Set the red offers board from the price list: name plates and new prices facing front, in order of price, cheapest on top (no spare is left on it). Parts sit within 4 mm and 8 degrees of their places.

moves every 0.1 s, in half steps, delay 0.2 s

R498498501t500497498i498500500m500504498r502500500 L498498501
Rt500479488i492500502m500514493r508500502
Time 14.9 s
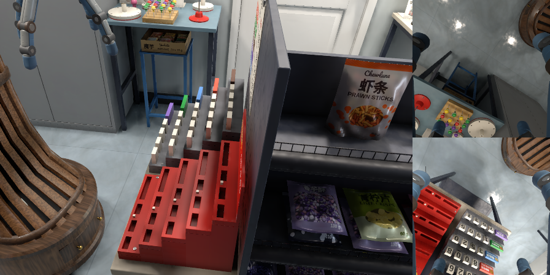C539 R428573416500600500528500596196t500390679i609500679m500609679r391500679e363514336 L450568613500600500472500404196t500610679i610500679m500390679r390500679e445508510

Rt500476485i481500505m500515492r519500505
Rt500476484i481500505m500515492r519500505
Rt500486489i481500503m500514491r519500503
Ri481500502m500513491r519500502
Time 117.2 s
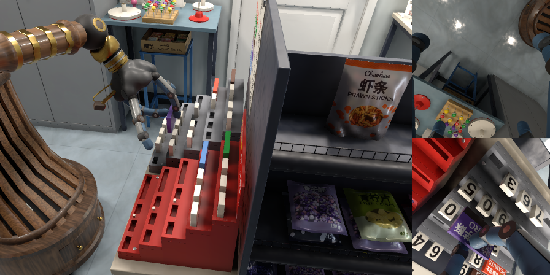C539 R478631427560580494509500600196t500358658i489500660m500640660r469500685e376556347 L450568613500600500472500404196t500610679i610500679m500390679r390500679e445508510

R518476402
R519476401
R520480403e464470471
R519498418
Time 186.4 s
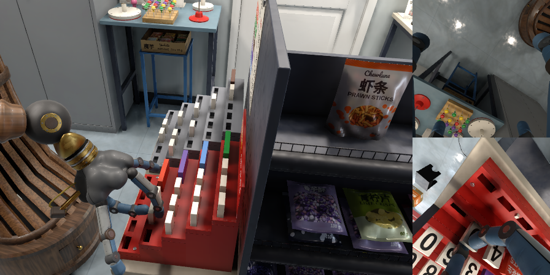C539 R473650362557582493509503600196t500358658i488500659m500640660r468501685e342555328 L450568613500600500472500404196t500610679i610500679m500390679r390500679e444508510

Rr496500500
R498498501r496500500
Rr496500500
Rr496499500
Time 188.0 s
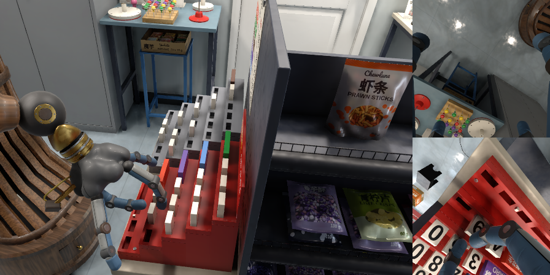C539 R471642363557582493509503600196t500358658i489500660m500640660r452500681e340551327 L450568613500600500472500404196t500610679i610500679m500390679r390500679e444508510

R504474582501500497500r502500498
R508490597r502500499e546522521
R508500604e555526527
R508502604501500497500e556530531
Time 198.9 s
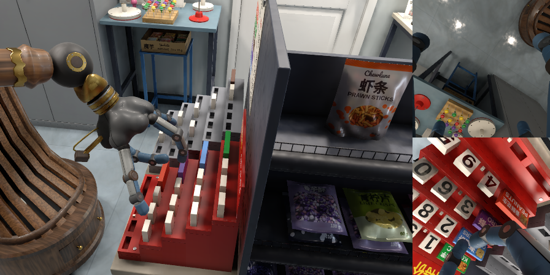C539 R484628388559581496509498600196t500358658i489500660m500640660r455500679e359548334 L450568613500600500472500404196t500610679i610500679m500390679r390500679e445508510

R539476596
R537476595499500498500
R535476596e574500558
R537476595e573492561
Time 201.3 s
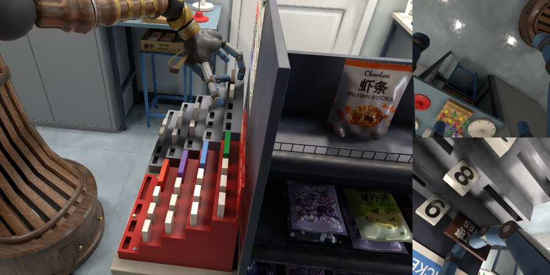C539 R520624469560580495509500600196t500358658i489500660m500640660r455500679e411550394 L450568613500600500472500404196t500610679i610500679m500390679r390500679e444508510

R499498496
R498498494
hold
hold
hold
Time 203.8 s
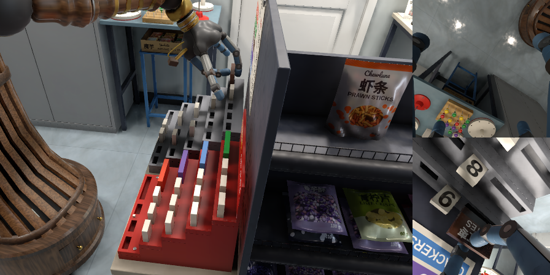C539 R519615469560580495509500600196t500358658i491500661m500640660r468500683e411543391 L450568613500600500472500404196t500610679i610500679m500390679r390500679e444508510

R444502433
R436528419e455516418
R436536417500500500500e452516422
R438538418e450520427
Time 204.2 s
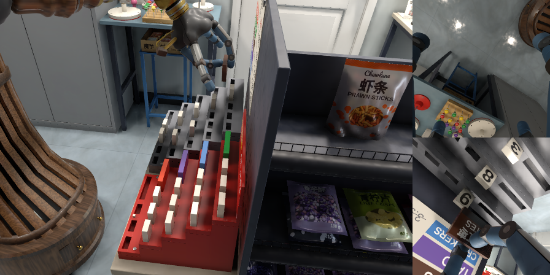C539 R510610459560580495509500600196t500358658i490500661m500640660r468500683e404543376 L450568613500600500472500404196t500610679i610500679m500390679r390500679e444508510

R440538422e444524427
R438536423e440522430
R437538421e437520433
R439538420e434518435
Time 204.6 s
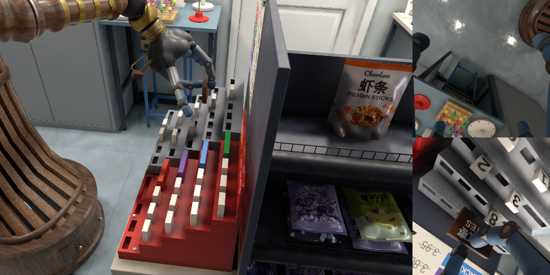C539 R497618441561579495509500600196t500358658i490500661m500640660r468500683e391547359 L450568613500600500472500404196t500610679i610500679m500390679r390500679e445508510

R439536420e434516441
R437536421e431516444
R438536423e428516448
R440536422e424514449
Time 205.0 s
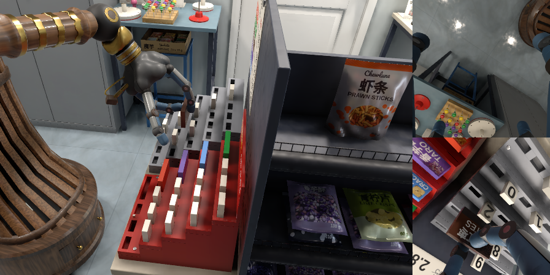C539 R484626424561579494509500600196t500358658i490500661m500640660r468500683e376550345 L450568613500600500472500404196t500610679i610500679m500390679r390500679e445508510

R440536422e421512452
R439536420e420508457
R440538424
R454548438
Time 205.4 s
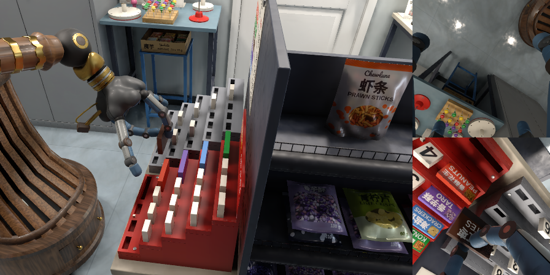C539 R470635407560579495509500600196t500358658i490501661m500640660r468500683e357553334 L450568613500600500472500404196t500610679i610500679m500390679r390500679e445508510

R470556453
R489558474
R501552491
R504540501
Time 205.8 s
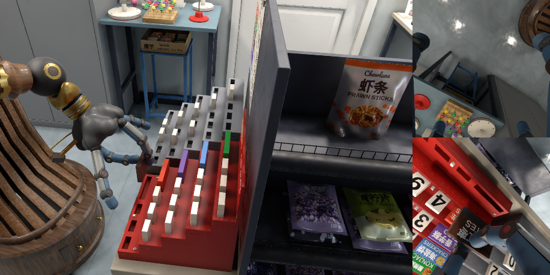C539 R462646394560580495509500600196t500358658i490500661m500640660r468500683e346558331 L450568613500600500472500404196t500610679i610500679m500390679r390500679e445508510

R501526502
R499512503
hold
hold
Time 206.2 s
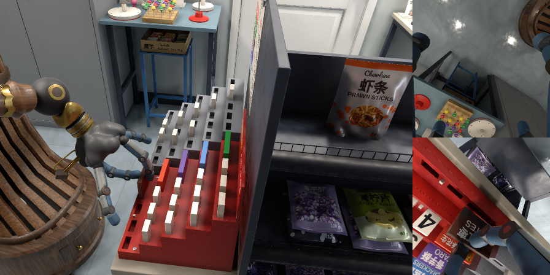C539 R463654393560580495509500600196t500358658i490500661m500640660r468500683e346563332 L450568613500600500472500404196t500610679i610500679m500390679r390500679e445508510

hold
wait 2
R499498503
R499498504
hold
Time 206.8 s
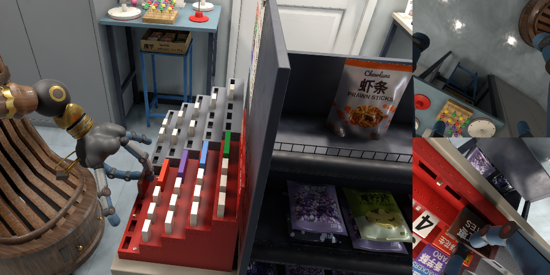C539 R463654393560580494509500600196t500358658i490500661m500640660r468500683e347563332 L450568613500600500472500404196t500610679i610500679m500390679r390500679e445508510

hold
hold
R498494501499500504500
R496494501496500508500
hold
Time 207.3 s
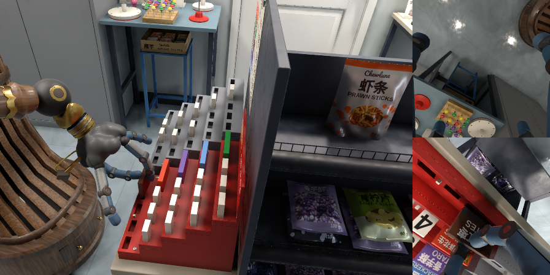C539 R463654394560580494509500600196t500358658i490500661m500640660r468500683e348562332 L450568613500600500472500404196t500610679i610500679m500390679r390500679e445508510

R497500503
R499504503
R499508503
R499506503
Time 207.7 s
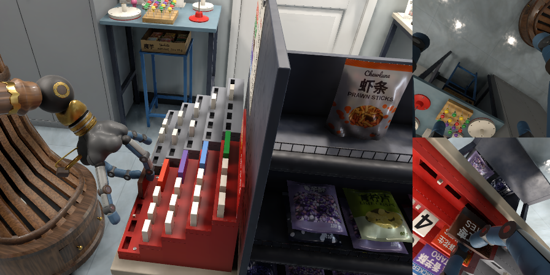C539 R463654394557582493509502600196t500358658i490500661m500640660r468500683e349561333 L450568613500600500472500404196t500610679i610500679m500390679r390500679e445508510

R499504504
R499504503504500501500
R497506499506500500500
R497506497508500499500
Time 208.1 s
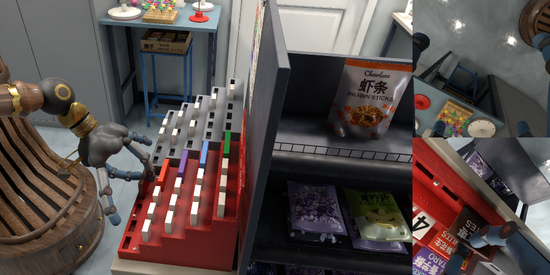C539 R463656395557582494509501600196t500358658i490500661m500640660r468500683e349562333 L450568613500600500472500404196t500610679i610500679m500390679r390500679e445508510

R497508497508500499500
R499508496506500498500e497500499
R497508497e503500501
R497506499e503502501
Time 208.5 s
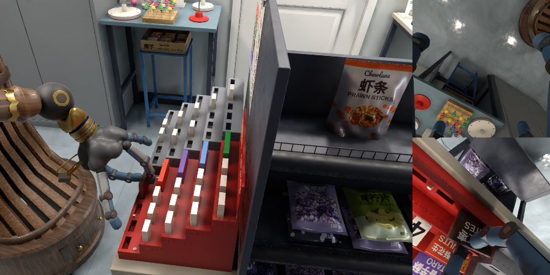C539 R463657394557582498509496600196t500358658i489501660m500640660r468500683e347563333 L450568613500600500472500404196t500610679i610500679m500390679r390500679e445508510

Re505502502
hold
hold
Rr496500500
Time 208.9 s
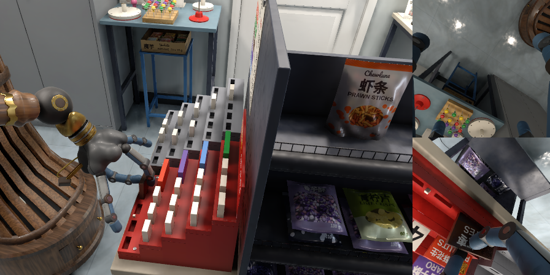C539 R463659394558581499509495599196t500358658i488501659m500640660r468500683e347563332 L450568613500600500472500404196t500610679i610500679m500390679r390500679e445508510

hold
Rr496500500
Rr496500500
Rr495500500
hold
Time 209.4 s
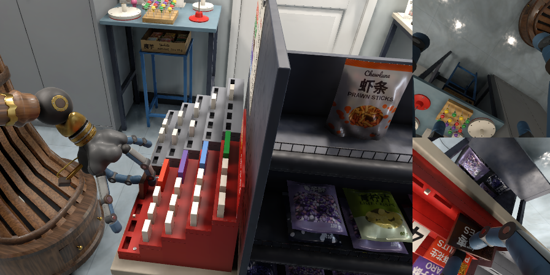C539 R463659394558581499509495599196t500358658i488501660m500640660r463500683e347563332 L450568613500600500472500404196t500610679i610500679m500390679r390500679e445508510

hold
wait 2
R499498503496500499500
R499496504489500500500
R498496505485500499500
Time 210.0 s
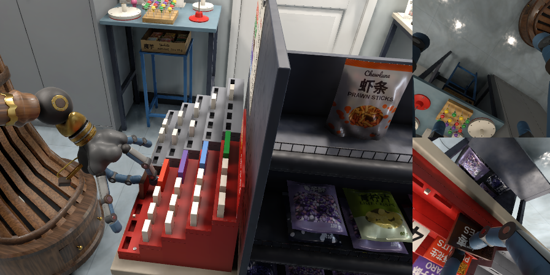C539 R463659394558581499509495599196t500358658i488501660m500640660r459500683e347563332 L450568613500600500472500404196t500610679i610500679m500390679r390500679e445508510

R499496504484500497500i501500500r497500499
R500496506486500497500r496500499
R498496505487500498500r496500499
R497498503491500499500i501499501r496500499
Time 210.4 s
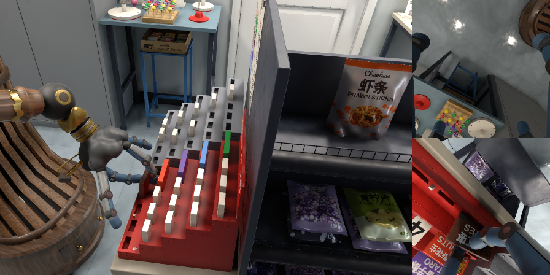C539 R463658394559580490509506599196t500358658i489501660m500640660r458500683e351564334 L450568613500600500472500404196t500610679i610500679m500390679r390500679e444508510

Rr497500499
hold
Rr499500499
Rr508500498
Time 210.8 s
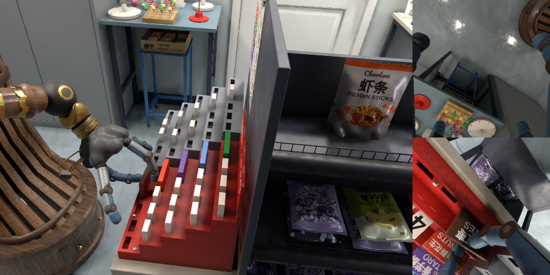C539 R463658395560579486509511599196t500358658i489500660m500640660r454500682e352565335 L450568613500600500472500404196t500610679i610500679m500390679r390500679e445508510

Rr504500501
Rr504500501
Rr504500501
Rr504500501
Rr504500501
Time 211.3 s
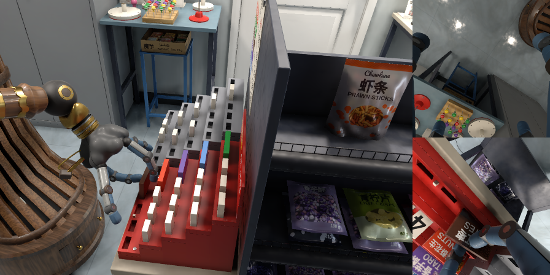C539 R463658395560579486509511599196t500358658i490500660m500640660r458500682e352565335 L450568613500600500472500404196t500610679i610500679m500390679r390500679e445508510

Rr504500501
Rr504500500
Rr504500500
Rr504500500
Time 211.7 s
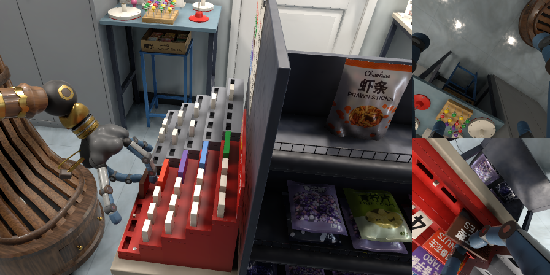C539 R463658395560579486509511599196t500358658i490500660m500640660r463500683e352565335 L450568613500600500472500404196t500610679i610500679m500390679r390500679e445508510

Rr504500500
Rr504500500
Rr504500500
R498496501r504501500
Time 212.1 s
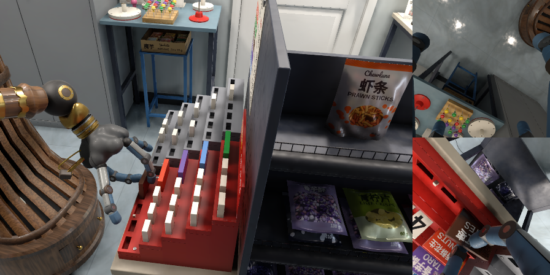C539 R463658395560579486509511599196t500358658i490500660m500640660r467500683e352565335 L450568613500600500472500404196t500610679i610500679m500390679r390500679e445508510

R498492501r504501500
R498486501r504501500
R498482501i499500499r506501499
R498480501i498500498
R499482503i498500497
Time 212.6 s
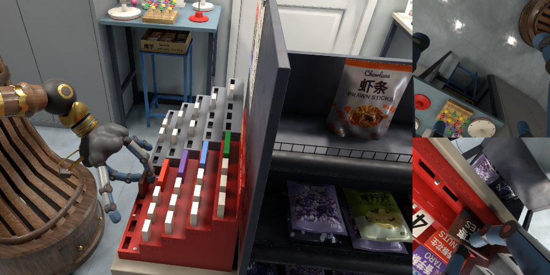C539 R463656395560579486509510599196t500358658i491500661m500640660r469500684e352563335 L450568613500600500472500404196t500610679i610500679m500390679r390500679e445508510

R499484503i497500496
R498490501
hold
hold
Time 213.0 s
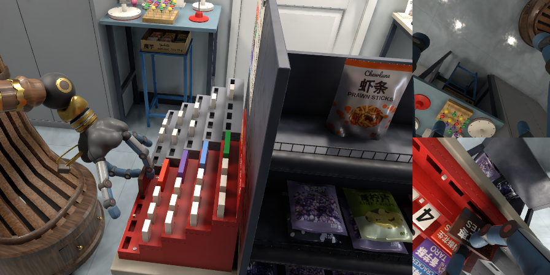C539 R463653395560579486509511599196t500358658i490500660m500640660r470501685e352561334 L450568613500600500472500404196t500610679i610500679m500390679r390500679e445508510

hold
R499498496508500504500
R497498492515500507500
R498500494512500504500
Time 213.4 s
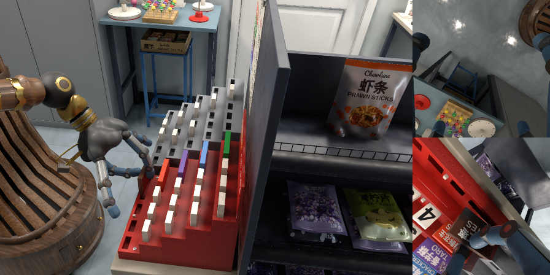C539 R463653395559580487509510599196t500358658i490500659m500640660r470501685e352561334 L450568613500600500472500404196t500610679i610500679m500390679r390500679e445508510

R499504498
R498510501
R499510503
R499506504
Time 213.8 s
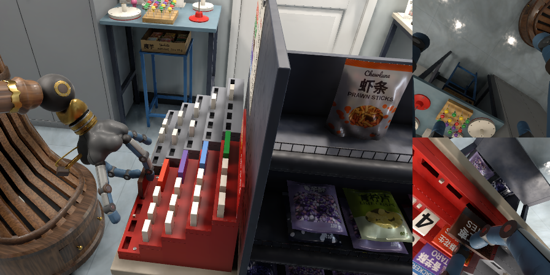C539 R463654394557582492509503600196t500358658i490500659m500640660r470501685e350561333 L450568613500600500472500404196t500610679i610500679m500390679r390500679e445508510

R499502504
R497504503504500501500
R498508501506500500500
R497508499508500499500
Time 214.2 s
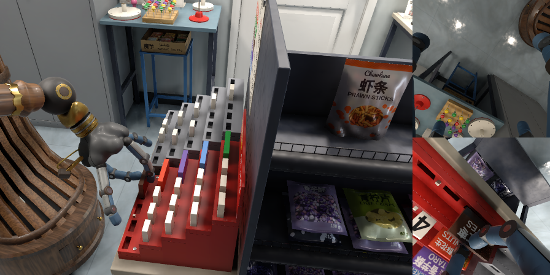C539 R463656394557582493509503600196t500358658i489499658m500640660r470500685e350562333 L450568613500600500472500404196t500610679i610500679m500390679r390500679e445508510

R497510497508500499500
R497510499
R498508501502500499500
R498504501
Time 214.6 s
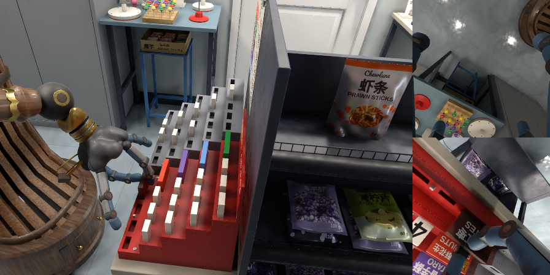C539 R463658393557582497509497600196t500358658i488499657m500640660r470500685e347564333 L450568613500600500472500404196t500610679i610500679m500390679r390500679e445508510

hold
hold
hold
R498496501496500501500
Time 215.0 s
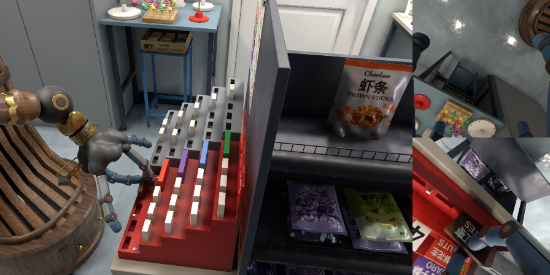C539 R463659394558582498509496600196t500358658i488500657m500640660r469500685e347564333 L450568613500600500472500404196t500610679i610500679m500390679r390500679e445508510

R499490503492500503500
R501490502490500502500
R500492500487500500500
hold
R498498501496500499500
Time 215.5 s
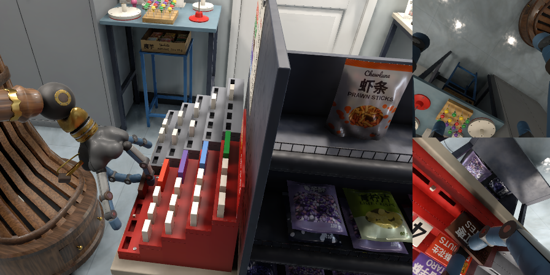C539 R463658393557582493509502600196t500358658i488500657m500640660r470501685e350563334 L450568613500600500472500404196t500610679i610500679m500390679r390500679e444508510

R498502501496500499500
R497504503494500500500
R498506505494500502500
R499508504494500500500
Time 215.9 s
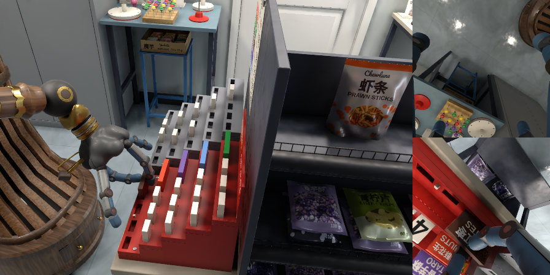C539 R463658393557582490509507599196t500358658i488500657m500640660r470501685e352563334 L450568613500600500472500404196t500610679i610500679m500390679r390500679e444508510

R499510503494500500500
R497508503
hold
R498500501
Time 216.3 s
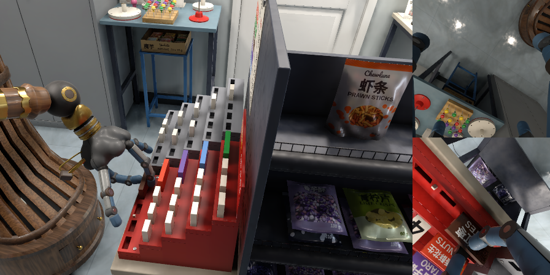C539 R463660394556582486509511599196t500358658i488500657m500640660r470501685e354564336 L450568613500600500472500404196t500610679i610500679m500390679r390500679e445508510

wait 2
Ri502500503r496500500
Ri503500504
Rr496499500
Rr496500500
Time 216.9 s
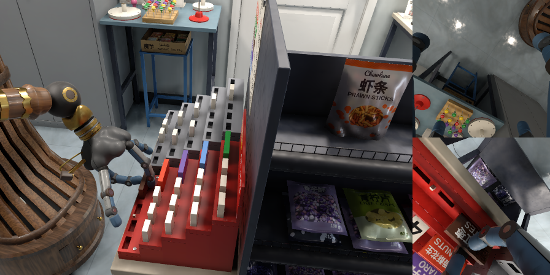C539 R463660394556582486509511599196t500358658i489500659m500640660r468501685e354564336 L450568613500600500472500404196t500610679i610500679m500390679r390500679e445508510

Ri499500500r496500500
Rr496500500
Rr496500499
Rr496500499
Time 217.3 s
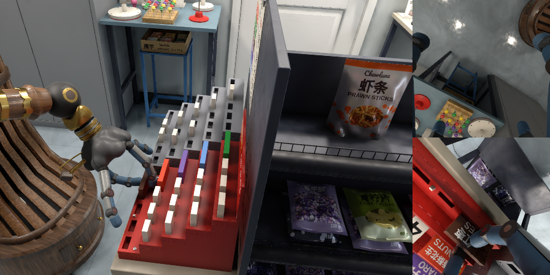C539 R463660394556582486509511599196t500358658i490500661m500640660r463501685e354564336 L450568613500600500472500404196t500610679i610500679m500390679r390500679e445508510

Rr496500500
Rr496500499
Rr496500499
Rr496500499
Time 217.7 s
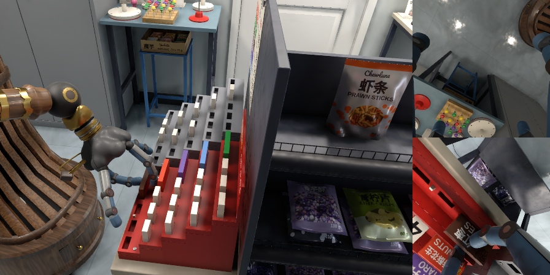C539 R463660394556582486509511599196t500358658i490500661m500640660r459501684e354564336 L450568613500600500472500404196t500610679i610500679m500390679r390500679e445508510

R498496501r496500499
R494488502r496500499
R492476503r498500499
R490458502r500500499
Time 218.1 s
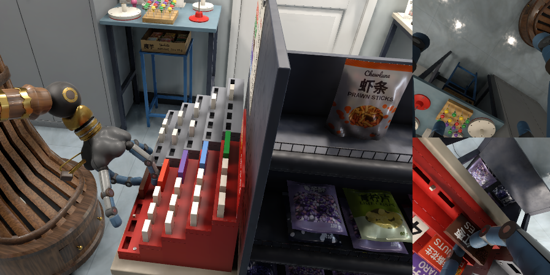C539 R463660394556582486509511599196t500358658i490500661m500640660r455501683e354564336 L450568613500600500472500404196t500610679i610500679m500390679r390500679e445508510

R490444508r501500499
R496446536502500499500r501500499e520474501
R501456566504500499500r500500499e538492516
R505476590504500499500r500500499e550516531
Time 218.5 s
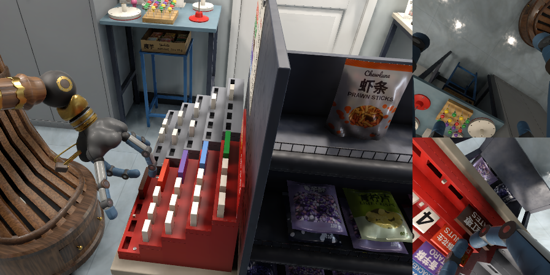C539 R461652395556581486509511599196t500358658i490500661m500640660r454500681e353560334 L450568613500600500472500404196t500610679i610500679m500390679r390500679e445508510

R507492602503500497500r501500499e558532543
R509498605505500496500e560534548
R507498606506500498500
R507496606506500498500
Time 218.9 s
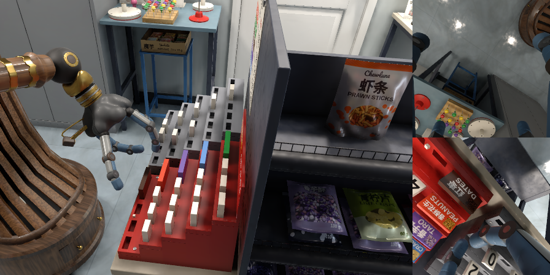C539 R463646415558581489509507599196t500358658i490500661m500640660r455500680e365564342 L450568613500600500472500404196t500610679i610500679m500390679r390500679e445508510

R507498606505500496500
R508498604505500496500
R507500602505498496500e553526564
R509518588r500500499e545526560
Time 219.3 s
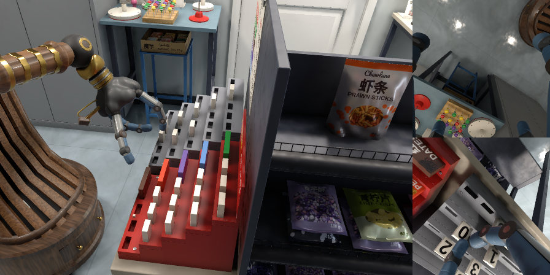C539 R465646438559580492509503600196t500358658i490500661m500640660r455500680e377571355 L450568613500600500472500404196t500610679i610500679m500390679r390500679e444508510

R509538565504500499500e530532553
R507550536
R505550509
R503540497
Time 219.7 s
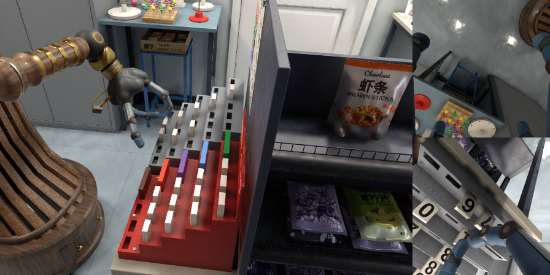C539 R467650455560580494509501600196t500358658i490500661m500640660r455500679e384576365 L450568613500600500472500404196t500610679i610500679m500390679r390500679e445508510

R505524496
R501512497
hold
hold
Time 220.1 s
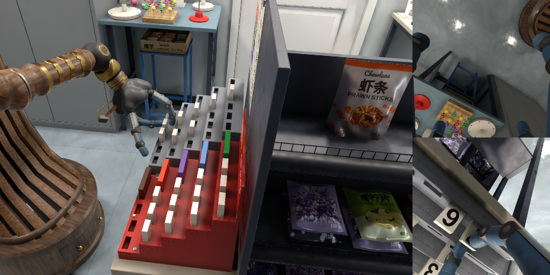C539 R469660456560580495509500600196t500358658i490500661m500640660r455500679e383581368 L450568613500600500472500404196t500610679i610500679m500390679r390500679e445508510

hold
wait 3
R497498497
hold
hold
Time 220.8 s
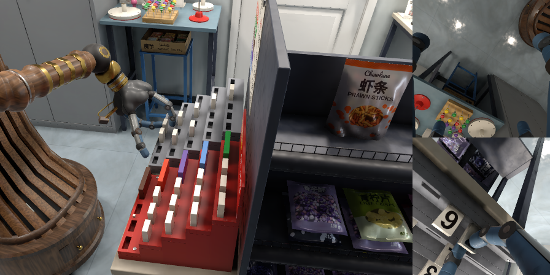C539 R469660456560580495509500600196t500358658i490500661m500640660r455500679e383581367 L450568613500600500472500404196t500610679i610500679m500390679r390500679e445508510

hold
Rr504500501
hold
hold
Rr504500501
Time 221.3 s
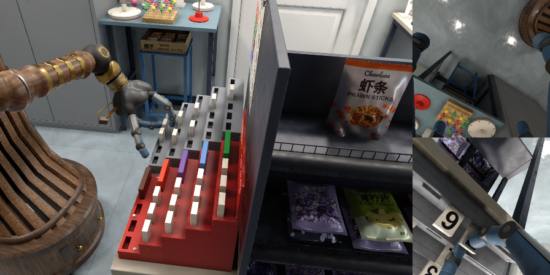C539 R469660456560580495509500600196t500358658i490500661m500640660r458500680e383581367 L450568613500600500472500404196t500610679i610500679m500390679r390500679e445508510

Rr504500501
Rr504500501
Rr504500501
Rr504500501
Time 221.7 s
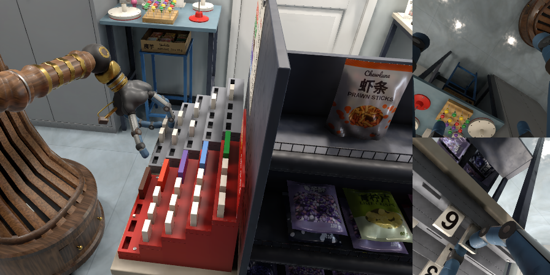C539 R469660456560580495509500600196t500358658i490500661m500640660r462500681e383581367 L450568613500600500472500404196t500610679i610500679m500390679r390500679e445508510

Rr504500501
Rr504500500
Rr504500500
Rr504499500
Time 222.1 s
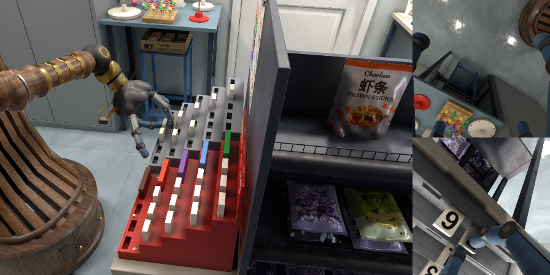C539 R469660456560580495509500600196t500358658i490500661m500640660r466501682e383581367 L450568613500600500472500404196t500610679i610500679m500390679r390500679e445508510

R498496501r504499500
R498488501i501500499r504499500
R497478499r504499500
R496464499i500499499r504499500
R493450498r504500500
